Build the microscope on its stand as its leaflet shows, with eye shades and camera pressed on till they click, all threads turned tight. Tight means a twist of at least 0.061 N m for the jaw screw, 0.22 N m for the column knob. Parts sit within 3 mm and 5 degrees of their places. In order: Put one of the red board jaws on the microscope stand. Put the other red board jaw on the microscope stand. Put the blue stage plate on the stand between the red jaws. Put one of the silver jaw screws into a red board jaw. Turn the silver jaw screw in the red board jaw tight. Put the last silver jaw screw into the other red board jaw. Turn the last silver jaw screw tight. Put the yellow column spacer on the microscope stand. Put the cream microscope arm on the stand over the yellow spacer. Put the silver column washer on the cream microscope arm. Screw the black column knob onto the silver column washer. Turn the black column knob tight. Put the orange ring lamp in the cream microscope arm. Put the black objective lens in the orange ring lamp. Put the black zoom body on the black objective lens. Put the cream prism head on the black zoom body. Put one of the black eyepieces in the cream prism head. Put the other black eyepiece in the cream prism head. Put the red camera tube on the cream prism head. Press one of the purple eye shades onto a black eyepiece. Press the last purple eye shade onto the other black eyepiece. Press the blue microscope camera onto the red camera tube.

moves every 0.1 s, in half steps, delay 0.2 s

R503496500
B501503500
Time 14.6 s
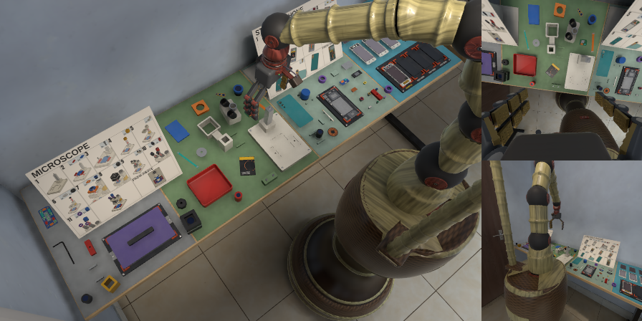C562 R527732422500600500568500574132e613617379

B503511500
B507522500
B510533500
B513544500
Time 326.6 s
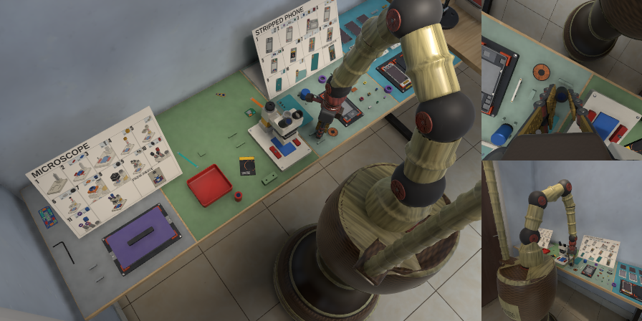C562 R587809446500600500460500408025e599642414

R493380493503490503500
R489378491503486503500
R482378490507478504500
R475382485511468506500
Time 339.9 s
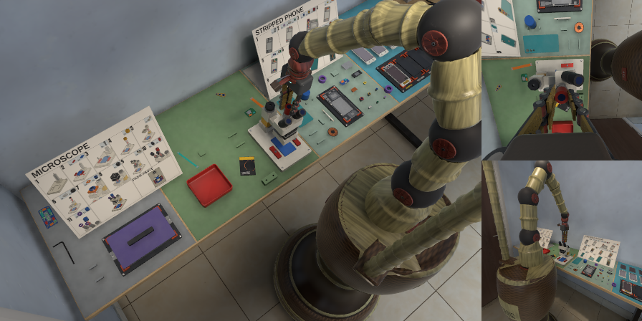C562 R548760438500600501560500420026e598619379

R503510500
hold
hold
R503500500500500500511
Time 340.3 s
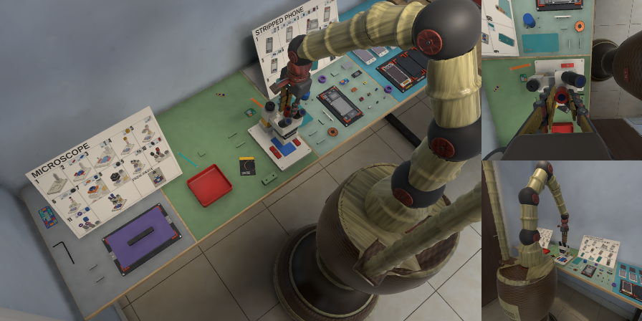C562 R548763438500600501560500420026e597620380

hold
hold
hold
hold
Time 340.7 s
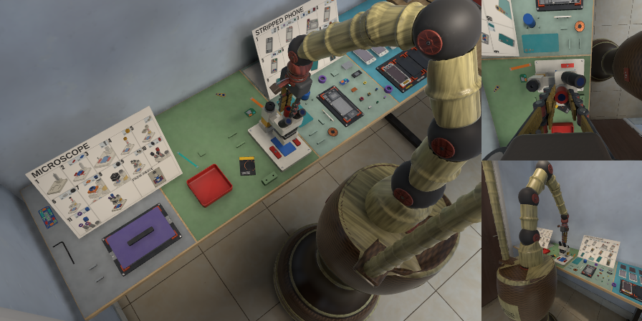C562 R548764438500600501560500420030e597620381

hold
R503496497
hold
hold
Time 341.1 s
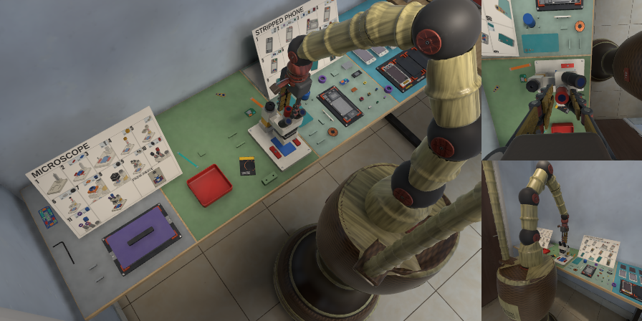C562 R548764438500600501560500420037e597620381

hold
R503472500500500500509
R504448502
R514426514
R527428535
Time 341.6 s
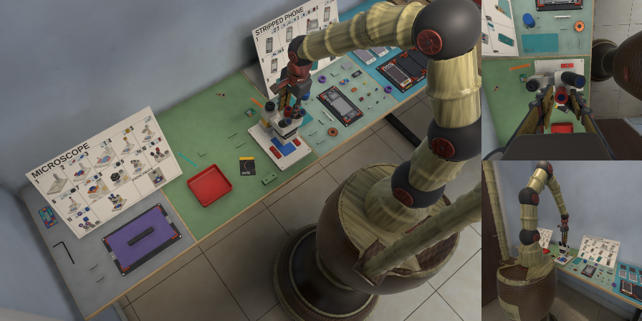C562 R548762438500600500560500420037e597619380

R540468562
R550518582
R556552590
R554556592
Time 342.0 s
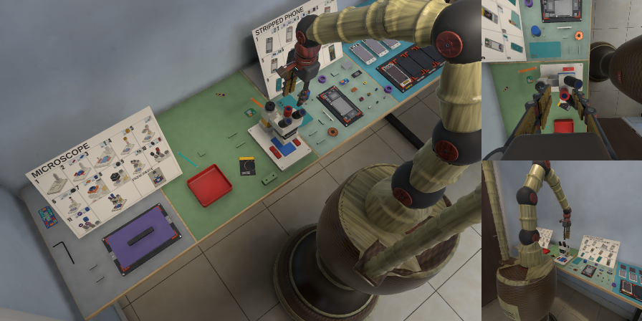C562 R554751446500600501560501420046e602618381

R557558586
R557556583
R557556583
R555556586
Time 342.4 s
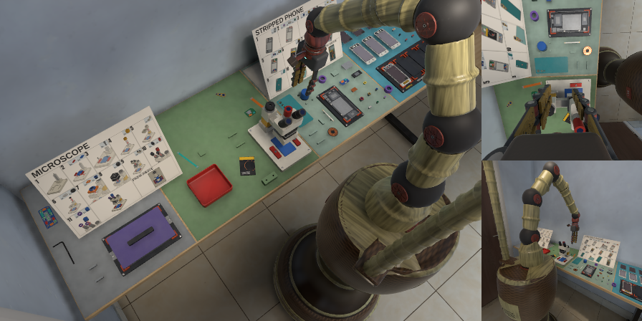C562 R565763465500600499560500420046e600625396

R555558586
R555560586
R556558585503502500500
R556558585
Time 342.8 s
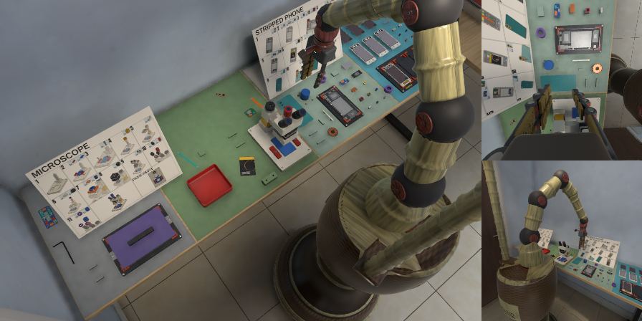C562 R576775483500600499560500420046e602634413

R553556585
R553558585
R553558585
R552562580
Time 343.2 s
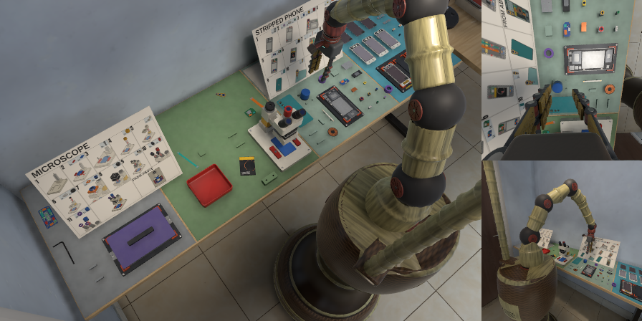C562 R586786499499600499559500419046e604643424

R544572566
R531582547
R518574524
R507554507
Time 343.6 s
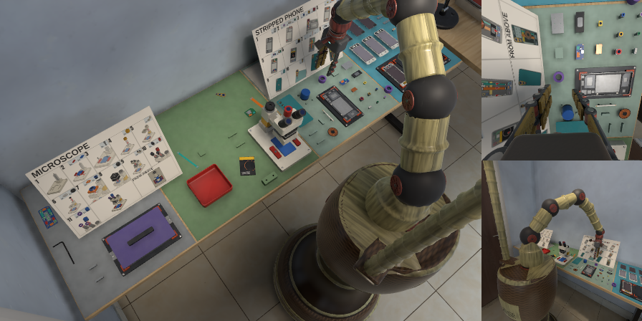C562 R597801516500600499559500419046e609661441

R501526499
R500508497501500499500
hold
hold
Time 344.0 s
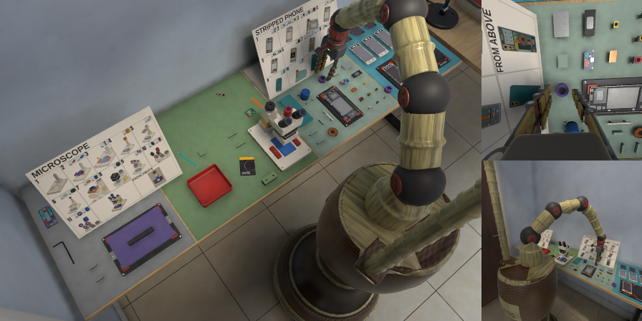C562 R598811519500600500559500419046e609667444

hold
hold
R499496496
R497494494
hold
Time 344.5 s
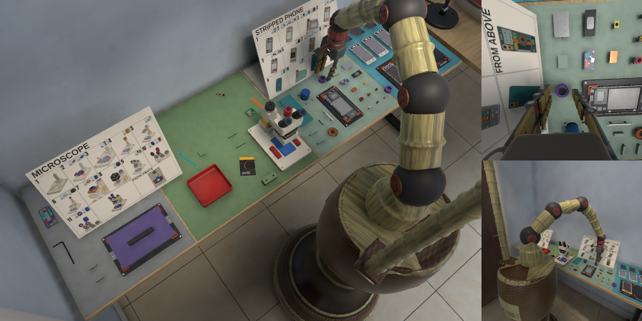C562 R598811519500600500559500419046e609667444

hold
hold
R500512497
R500526497
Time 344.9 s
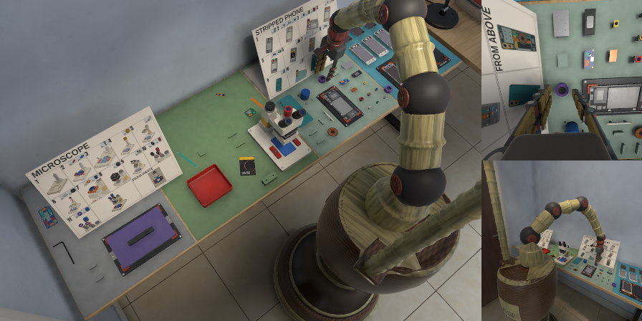C562 R598811518500600500559500419046e608667444

R502534496
R501524499
R500514497
hold
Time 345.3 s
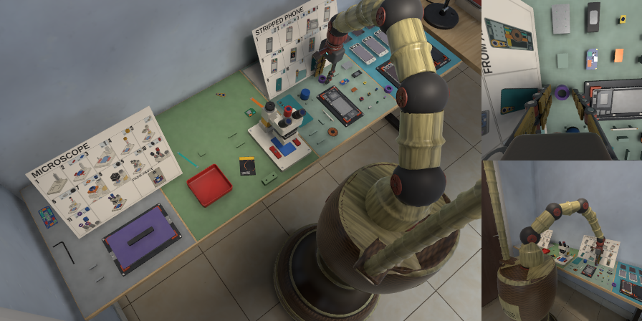C562 R598817518500600500559500419046e608671446

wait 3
R500496497500500500460
R500496497500500500460
R500496497500500500460
hold
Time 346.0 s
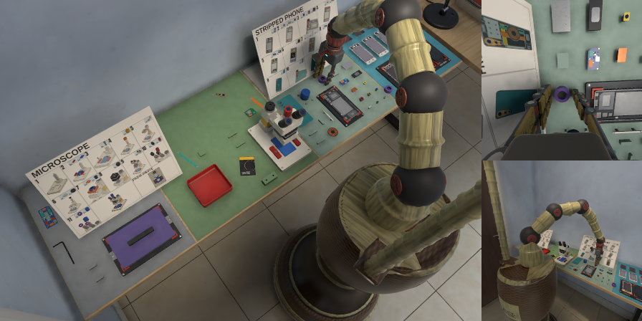C562 R598818518500600500559500419046e608671446

R500496497500500500460e497502508
Re497500508
hold
hold
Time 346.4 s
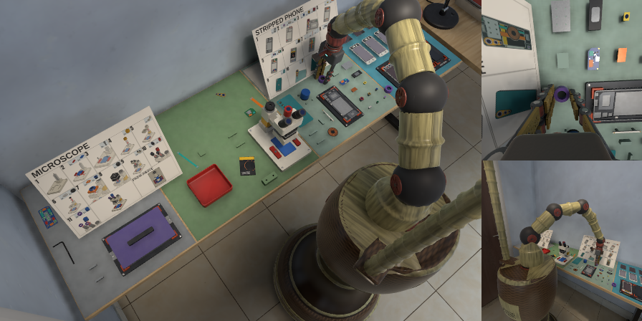C562 R598818518500600500559500419032e608671447

hold
hold
R500472497
R499444493
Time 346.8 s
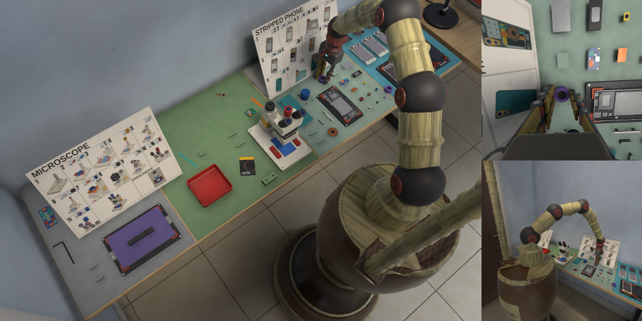C562 R598818518500600500559500419031e608671447

R495412486501498501500
R489398474501494501500
R481390463501490501500
R474396450500488500500
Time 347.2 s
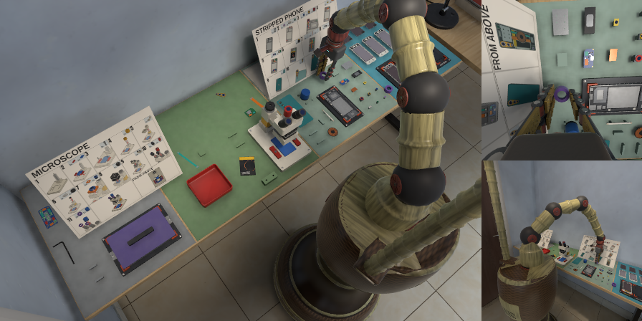C562 R597806517500600501560501420031e608660440

R469406436501486501500
R464414427501484501500
R461420418503482503500
R458426413503480503500
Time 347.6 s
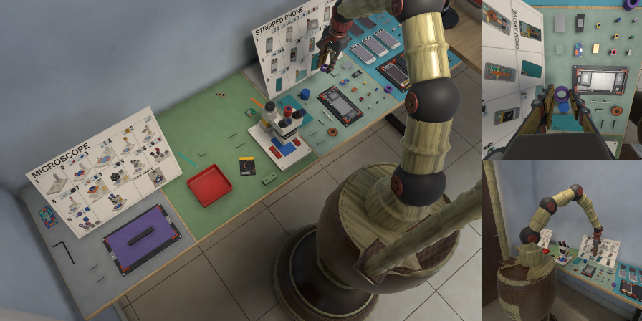C562 R592786506499600503567503426031e607643425

R455436407503478503500
R453442404501478501500
R451448403501476501500
R450452401504476502500
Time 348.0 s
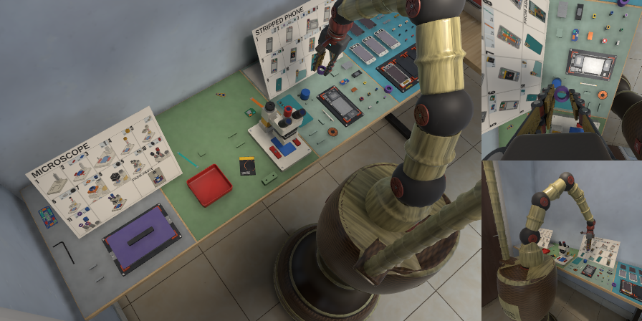C562 R583772489497600506577506436031e606630407

R451456400504476502500
R450456398504476502500
R450458398503476503500
R450460398503478503500
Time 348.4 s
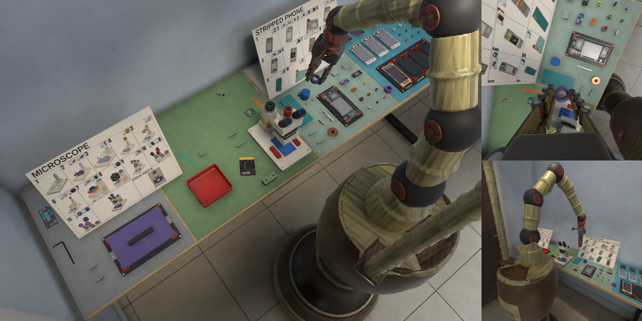C562 R573762469495599509586509450031e606621389

R450460398504478502500
R450460398504476502500e516474424
R450462398504474502500e519478430
R451468400504476502500e521484438
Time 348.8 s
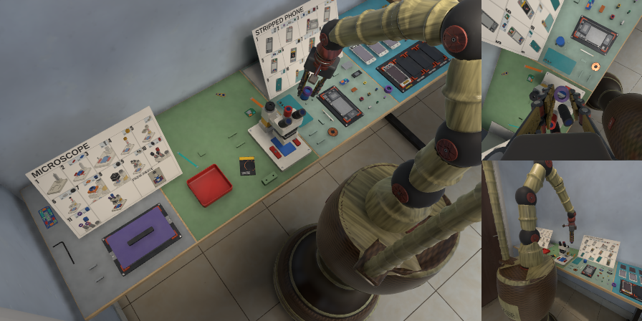C562 R562754449493599513593511465031e609615371

R450486404504476502500e515492452
R451504417504478502500e505498473
R466526447501486501500e486504500
R481534477500492500500e476508518
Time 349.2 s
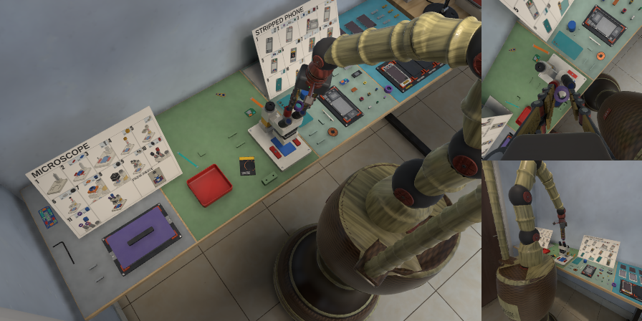C562 R553749431490598515597513479031e613612361

R494526497e480506519
Re491504508
hold
hold
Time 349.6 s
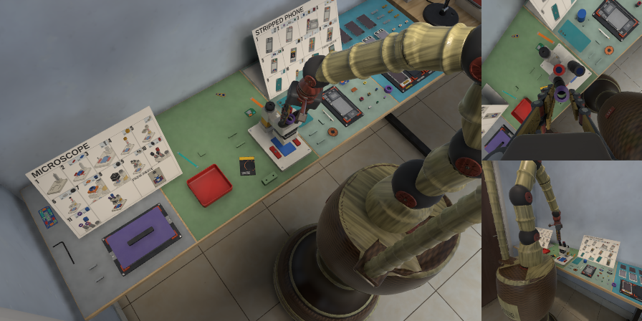C562 R548755424490598516598513487031e610613362

hold
hold
R501500504
hold
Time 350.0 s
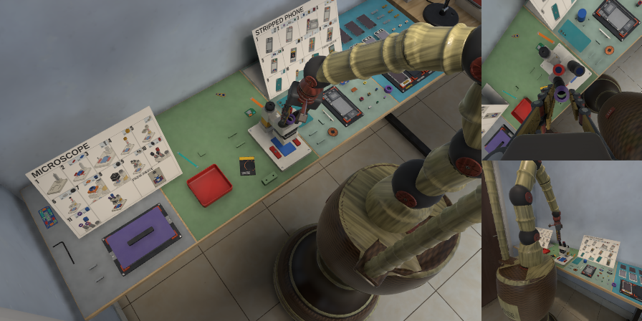C562 R548755424489598516598513487031e610613362

hold
hold
R503500500
R501504501
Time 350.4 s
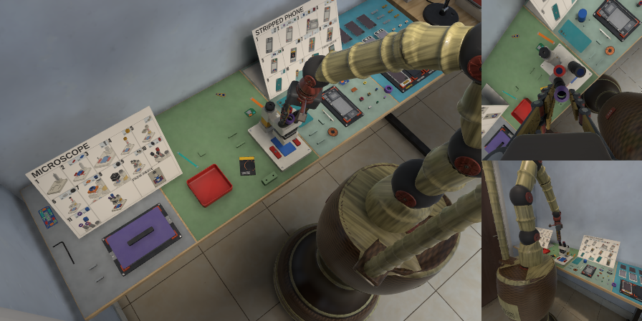C562 R548756424489598516598513487031e610614362

R500506503
R500506503
R503504500
hold
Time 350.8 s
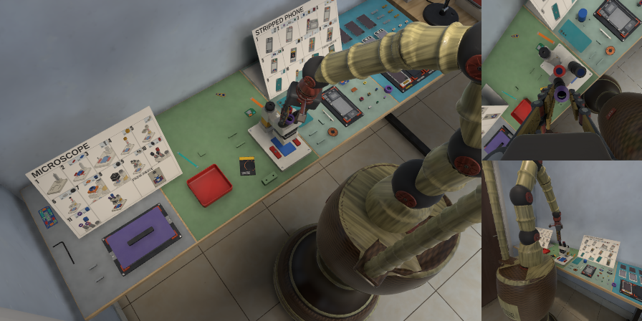C562 R548757425489598516598513487031e609614363

R506498497501500501500
R504498499503500503500
R504500499504500504500
R504498499506500506500
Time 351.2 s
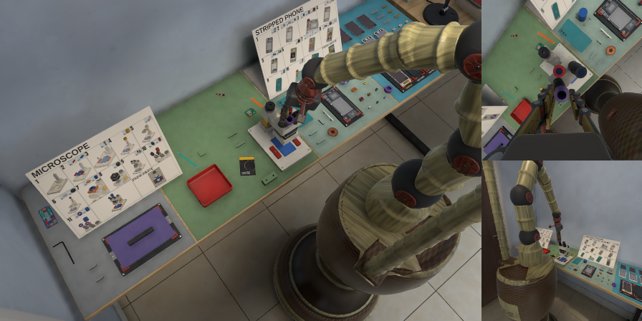C562 R548758425489598516598513487031e609614363

R504498499507500504500
R504498499507500504500
R504500499507500504500
R504500499508500506500
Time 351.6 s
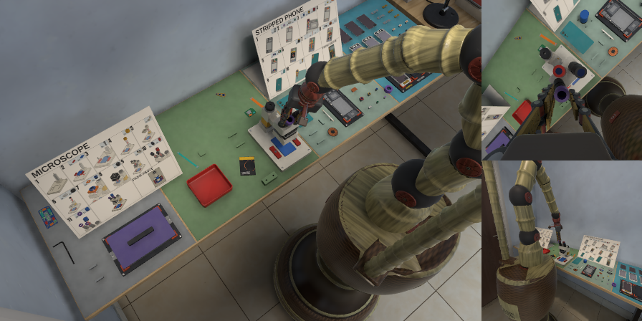C562 R548758424486597520598517487031e611614361

R504500499510500507500
R504500499510500507500
R504500499510500507500
R504500499510500507500
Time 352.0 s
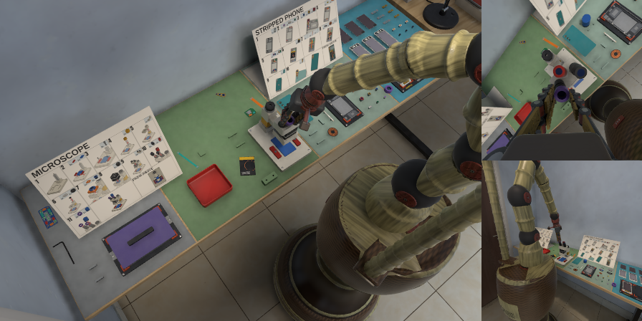C562 R548758424482595525597521488031e612614359

R506500500510500507500
R504498502510500507500
R503498500
hold
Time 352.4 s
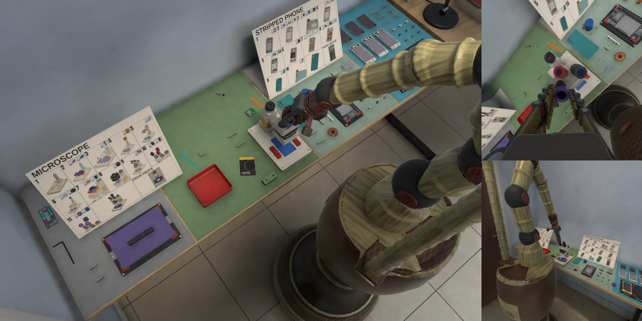C562 R549759424477592532596527490031e615615357

R501498501501500501500
hold
hold
R501500501
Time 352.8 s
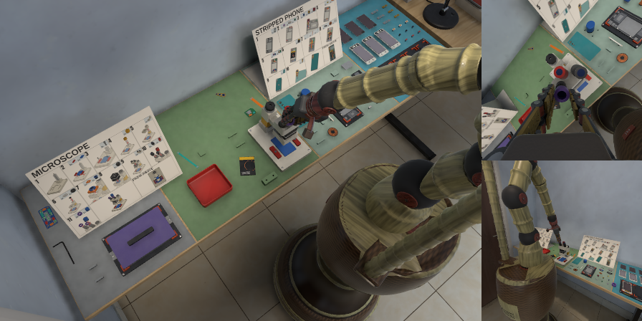C562 R548759424475591534595529491031e617616355

R500504503
R500508506
R498514507
R497516508
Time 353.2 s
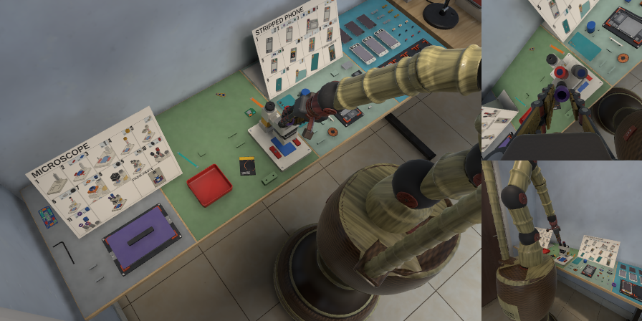C562 R548759424475590535595530491031e616617355

R500516508
R500518508
hold
hold
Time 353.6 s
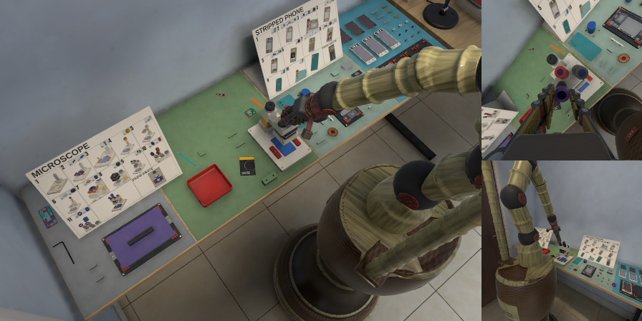C562 R548759424475590535595530491031e616617356

R498518510
R498520510
R498522510
R498524510
hold
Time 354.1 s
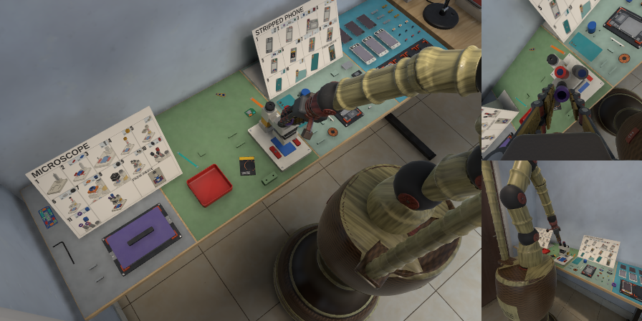C562 R548759424475590535595530491031e616617356

R498522510
R501516507
R503510506
R506504503
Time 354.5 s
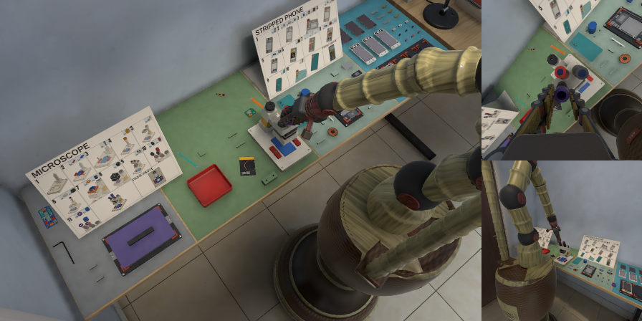C562 R548760424474590535595530491031e615618356

R506500500
R507496499
R507494499
R506492497
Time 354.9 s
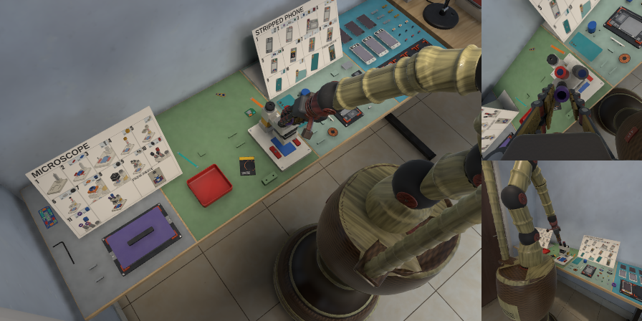C562 R548760424475590535595530491031e616617356

R507490496
hold
hold
hold
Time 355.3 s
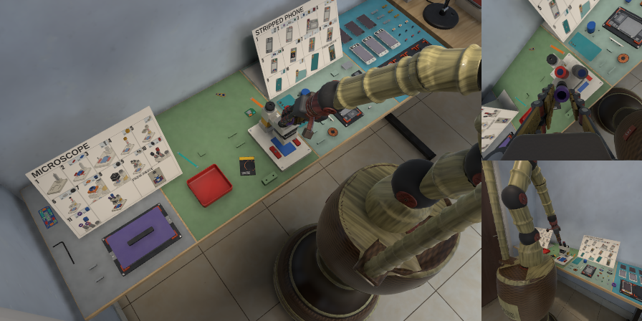C562 R548759424475590535595530491031e618617355

hold
R503500500501500501500
R503502500503500503500
R503502500
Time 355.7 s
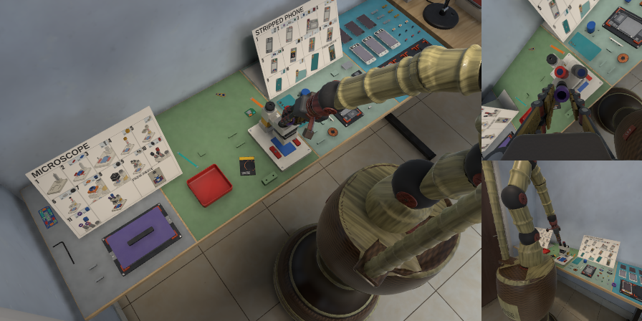C562 R548759424475590535595530491031e618617355

R501502501
hold
hold
hold
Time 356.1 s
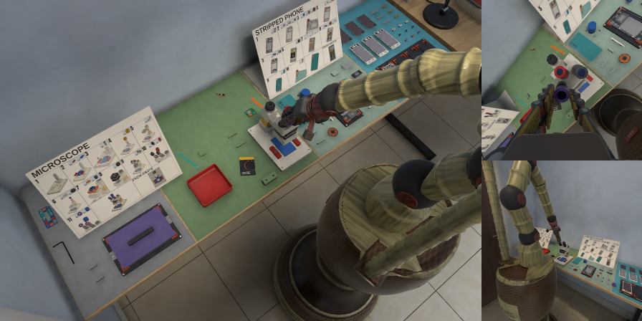C562 R548760424474590536595531491031e618618354

R504498502500500500511
hold
hold
hold
hold
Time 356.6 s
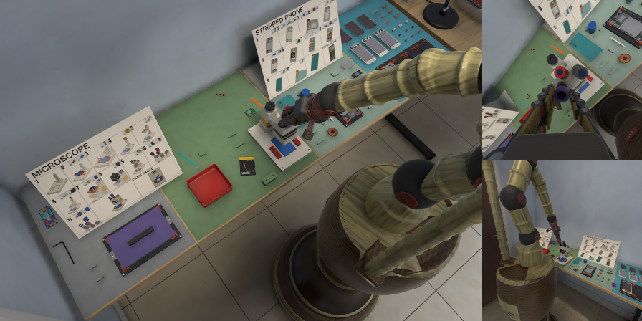C562 R548760424474590535595531491031e618618355

R503498500
hold
hold
hold
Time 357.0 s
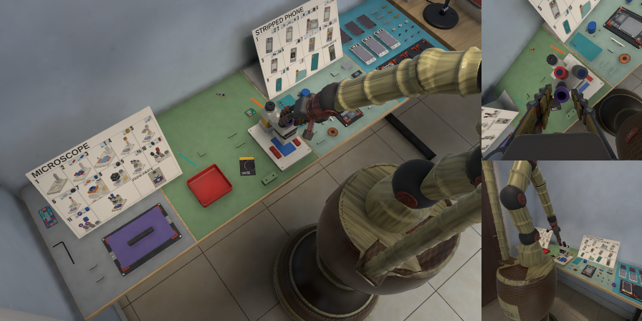C562 R548760424474590536595531491042e618618355

hold
hold
R504496499
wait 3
R510474496500500500504
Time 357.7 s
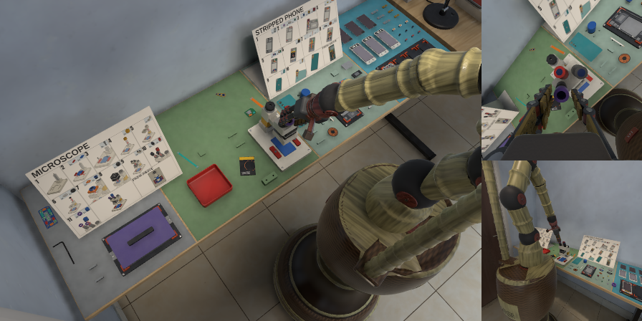C562 R548760424474590536595531491042e618618354

R521454493499502501500
R548454515496508501500
R574474543492512500500
R589496564487516498500e488488517
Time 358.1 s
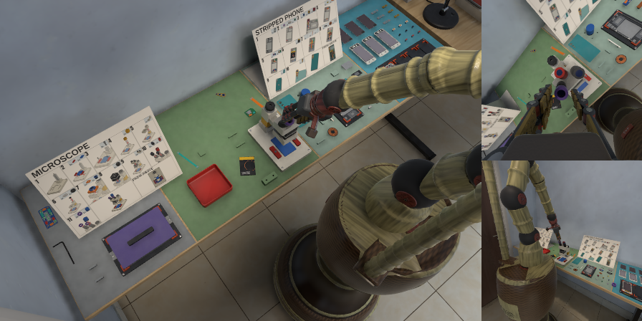C562 R553753424474590535594531489045e622614351

R596512572486516500500e487504524
R602522572486518500500
R604522569487518498500
R604522569489518497500
